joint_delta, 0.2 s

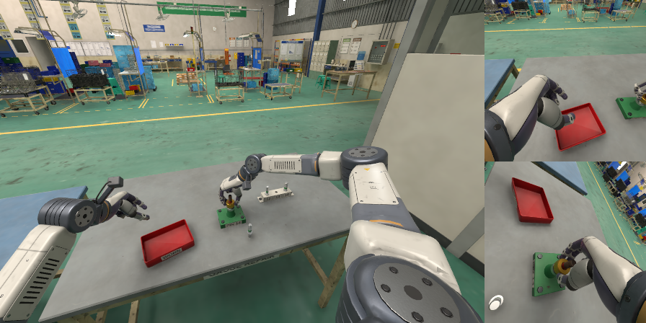R joints 83 70 -101 84 109 -39 -32, 579 -415 94, 0 -1 -100, 83 56 0, 28, tips 14 25 124, 24 68 126, 5 67 125, -10 42 56, -22 42 51. L joints 57 5 -49 75 45 -62 50, 656 -120 187, -10 -56 -82, -98 18 0, 21, tips 15 -22 124, 15 -72 126, 6 -43 74, -10 -40 67, -21 -39 60. Torso joints 758. Base. Camera 117 -61 643, 63 -58 -52, -67 -74 0

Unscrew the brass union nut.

R402456648394608336197485t504525492i498486496m501489496r500500500l500500500 L500501501502501499500501t500500500i500500500m500500500r500500500l500500500
